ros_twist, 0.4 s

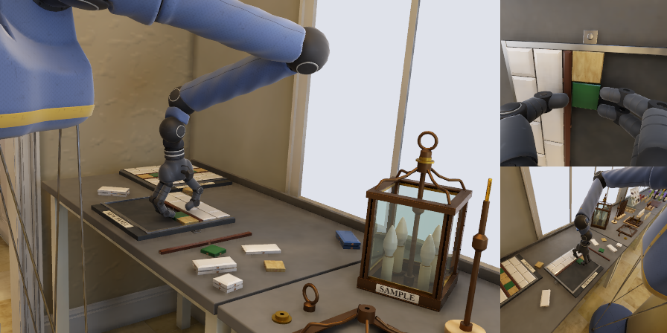R 517 -152 33, 13 -3 -99, -94 32 -13, 47, tips 0 -35 159, 15 35 160, -15 34 160. Base. Camera -726 -1179 553, 83 52 -22, 54 -84 6

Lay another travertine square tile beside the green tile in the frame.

twist: {linear: {x: -0.016, y: -0.050, z: 0.044}, angular: {x: 0.02, y: 0.04, z: -0.14}}
gripper: {position: 0.047}
thumb: {thumb_x: 0.000, thumb_y: 0.000, thumb_z: 0.000}
index: {index_x: 0.000, index_y: -0.003, index_z: 0.000}
middle: {middle_x: 0.000, middle_y: 0.000, middle_z: 0.000}
cmd_vel: {linear: {x: 0.000, y: 0.000}, angular: {z: 0.000}}
